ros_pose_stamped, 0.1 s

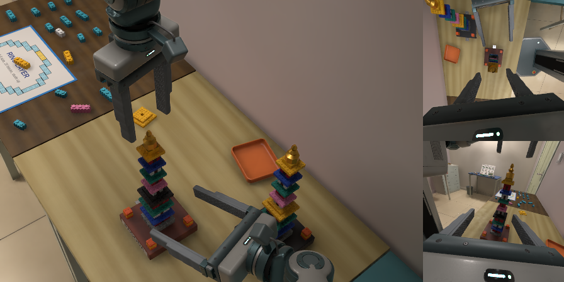R 476 -204 926, -14 96 -24, 99 14 0, 107. L 494 -107 1084, 0 0 -100, -99 -12 0, 71. Camera 170 -571 1674, 47 46 -75, 71 -70 2
right_pose: {position: {x: 0.4760, y: -0.2039, z: 0.9259}, orientation: {x: -0.517, y: -0.594, z: -0.404, w: 0.465}}
right_gripper: {position: 0.1068}
left_pose: {position: {x: 0.4944, y: -0.1071, z: 1.0842}, orientation: {x: -0.747, y: 0.665, z: 0.000, w: 0.003}}
left_gripper: {position: 0.0715}

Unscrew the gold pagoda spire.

right_pose: {position: {x: 0.4815, y: -0.1934, z: 0.9092}, orientation: {x: -0.529, y: -0.521, z: -0.479, w: 0.469}}
left_pose: {position: {x: 0.4944, y: -0.1069, z: 1.0840}, orientation: {x: -0.747, y: 0.665, z: 0.001, w: 0.002}}
